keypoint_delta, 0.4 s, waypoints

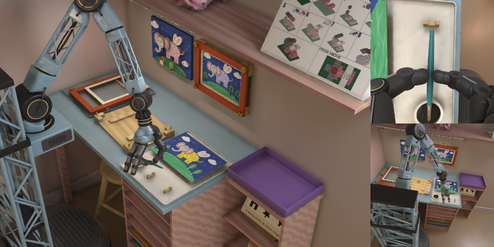R -139 1396 1669, 16 92 -35, -79 -10 -60, 4, tips 0 -17 158, 30 114 165, 0 10 160, -30 114 165. Base. Camera 1482, 0 58 82, 100 0 0

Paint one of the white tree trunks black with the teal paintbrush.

R489496513507493486514495491t500501500i500500500m500496498r500500500 B501500500
